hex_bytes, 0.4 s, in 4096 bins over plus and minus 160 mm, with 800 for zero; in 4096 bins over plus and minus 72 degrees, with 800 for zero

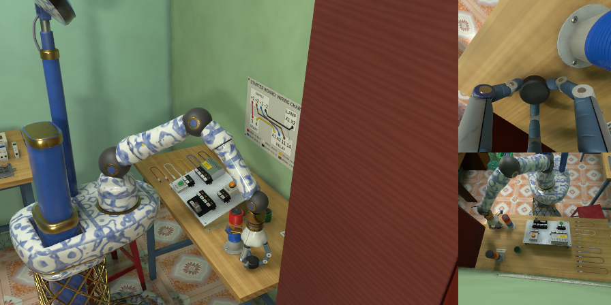R 127 1063 1178, 0 100 0, 66 0 75, 44, tips 0 -30 146, 26 15 146, -26 15 146. Base. Camera 1862, 2 47 88, 100 -4 0

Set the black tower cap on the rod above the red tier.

8027FF7C5800800800CD18008177F67E37FE7FC81A7F57F4800800800
